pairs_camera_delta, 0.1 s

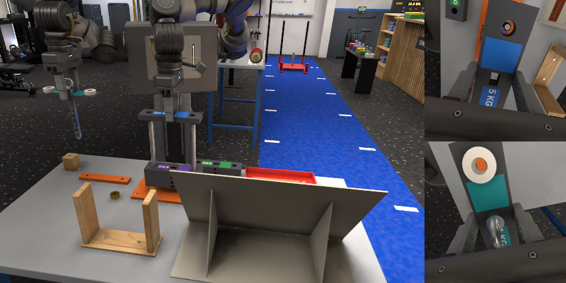R -417 -143 883, -1 90 44, -16 43 -89, 50. L -116 -81 873, -1 90 44, -16 43 -89, 50. Base. Camera 591, 1 -90 -44

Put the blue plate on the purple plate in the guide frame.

R: position x=+0 y=-5 z=+0 rotation rx=-0.1 ry=+0.0 rz=+0.1 grip=-10 | L: position x=+1 y=+1 z=+3 rotation rx=-0.1 ry=+0.0 rz=+0.1 grip=-10 | base forward=+0 left=+0 turn_left=+0.0
